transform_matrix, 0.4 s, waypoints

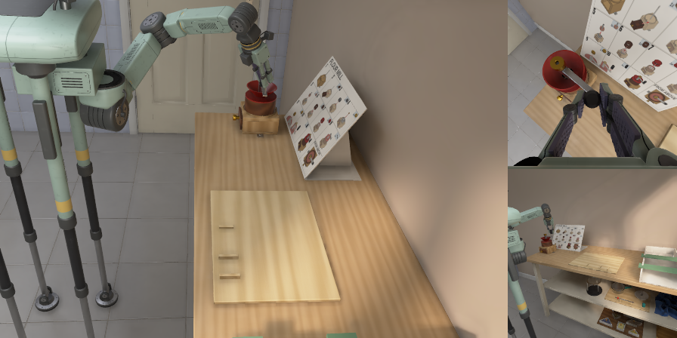R 720 147 1093, 37 30 -88, 61 -79 -1, 23. Base. Camera 487 -1272 1710, 13 81 -57, 99 -10 8
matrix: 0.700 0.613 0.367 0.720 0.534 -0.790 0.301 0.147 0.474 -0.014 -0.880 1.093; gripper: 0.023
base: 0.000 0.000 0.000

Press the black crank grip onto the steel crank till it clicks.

matrix: 0.698 0.614 0.370 0.731 0.525 -0.789 0.318 0.158 0.487 -0.027 -0.873 1.077; gripper: 0.000
